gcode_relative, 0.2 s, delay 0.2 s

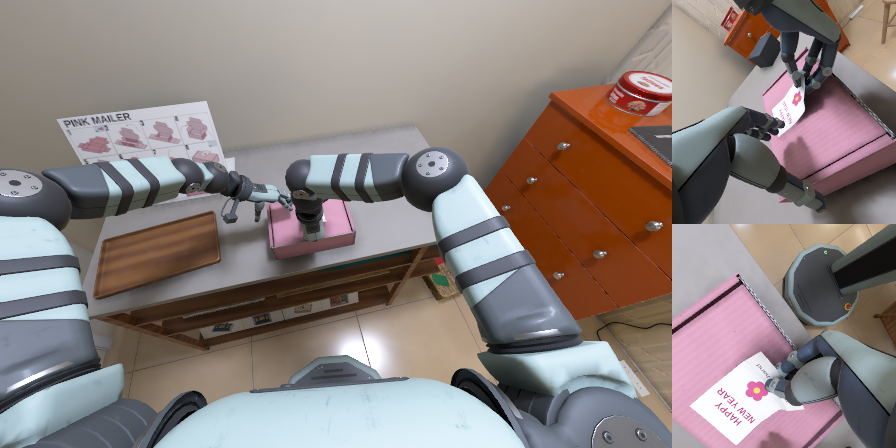R 529 30 903, 70 13 -71, -69 -13 -71, 0, tips 13 31 104, 17 39 105, 4 39 104, -11 38 102. L 563 145 921, 1 -2 -100, -36 93 -2, 81, tips 13 10 103, 18 -88 105, 3 -89 105, -10 -90 102. Base. Head -4 56. Camera 127 -3 1497, 56 -4 -83, -7 -100 0

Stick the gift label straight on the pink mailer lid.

T2 G91 G1 X2.1 Y-14.9 Z-10.8
